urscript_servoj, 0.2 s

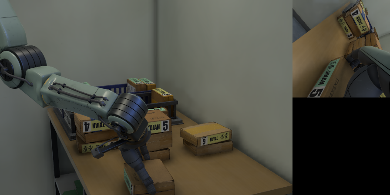R joints 63 27 58 39 -103 -145, 423 -386 37, 37 -7 -93, 21 98 1, 115, tips 21 -23 141, 27 134 143, 5 130 147, -16 130 143. Torso joints 707. Base. Camera -22 -1221 521, 46 84 -27, 88 -48 -1
servoj([1.1014, 0.4680, 1.0197, 0.6843, -1.7953, -2.5357])
rq_move(0)
set_thumb([0.021, -0.023, 0.141])
set_index([0.027, 0.134, 0.143])
set_middle([0.005, 0.130, 0.147])
set_ring([-0.016, 0.130, 0.143])
set_torso([0.707])
set_base([0.000, 0.000, 0.0000])

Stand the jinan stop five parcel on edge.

servoj([1.0969, 0.4617, 1.0408, 0.6823, -1.7969, -2.5162])
set_thumb([0.018, -0.016, 0.143])
set_index([0.027, 0.126, 0.146])
set_middle([0.006, 0.121, 0.149])
set_ring([-0.016, 0.127, 0.144])
set_base([0.000, 0.000, -0.0003])
